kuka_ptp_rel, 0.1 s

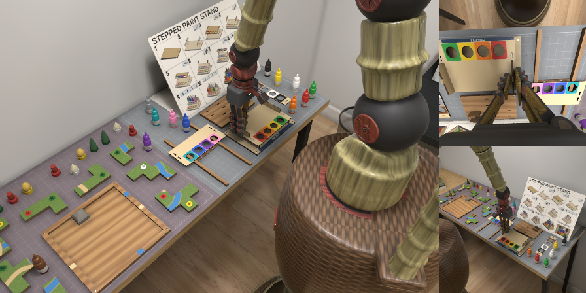R joints 47 20 47 96 1 18 -17, 349 -341 850, 0 0 -100, 51 86 0, 14. Torso joints 317. Base. Camera 229 581 1722, 14 -68 -72, -98 -20 0

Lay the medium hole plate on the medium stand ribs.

PTP_REL {A1 0.01, A2 -1.06, A3 -0.40, A4 0.67, A5 -0.04, A6 0.78, A7 0.03}
